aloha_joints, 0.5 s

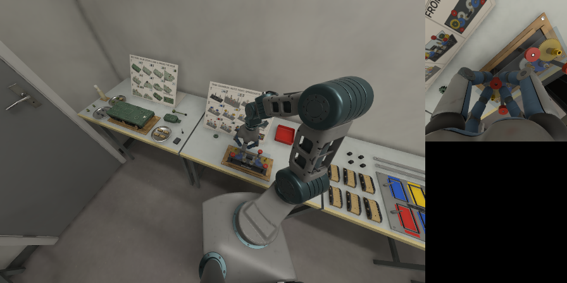R joints 56 -73 11 129 0 40 -139, 438 -49 97, 0 0 -100, -92 40 0, 26, tips 0 -23 157, 23 0 157, 0 22 157, -23 0 157. Torso joints 573. Base. Camera 12 158 755, 58 -4 -82, -7 -100 0
[0.974, -1.274, 0.198, 2.243, 0.001, 0.703, -2.428, 0.16, 0.000, -0.023, 0.157, 0.023, 0.000, 0.157, 0.000, 0.022, 0.157, -0.023, 0.000, 0.157, 0.573, 0.000, 0.000, 0.000]

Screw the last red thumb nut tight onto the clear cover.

[1.004, -1.307, 0.218, 2.219, 0.000, 0.709, -2.103, 0.04, 0.000, -0.019, 0.157, 0.019, 0.000, 0.157, 0.000, 0.017, 0.158, -0.017, 0.000, 0.157, 0.573, 0.000, 0.000, 0.000]
